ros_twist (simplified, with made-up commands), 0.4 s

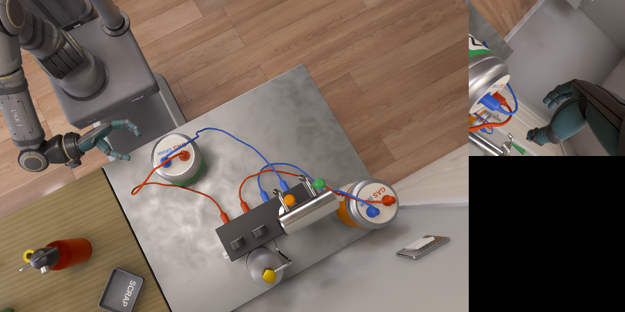R 375 72 298, 75 65 -12, -65 76 4, 49, tips 12 9 105, 18 71 105, 4 71 105. Base. Camera 643 215 1146, -15 8 -99, 46 89 0

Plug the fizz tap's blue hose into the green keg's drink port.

twist: {linear: {x: 0.000, y: 0.000, z: 0.004}, angular: {x: 0.00, y: 0.00, z: 0.00}}
gripper: {position: 0.081}
thumb: {thumb_x: 0.000, thumb_y: -0.030, thumb_z: -0.004}
index: {index_x: 0.000, index_y: 0.029, index_z: -0.002}
middle: {middle_x: 0.000, middle_y: 0.030, middle_z: 0.001}
cmd_vel: {linear: {x: 0.000, y: 0.000}, angular: {z: 0.000}}
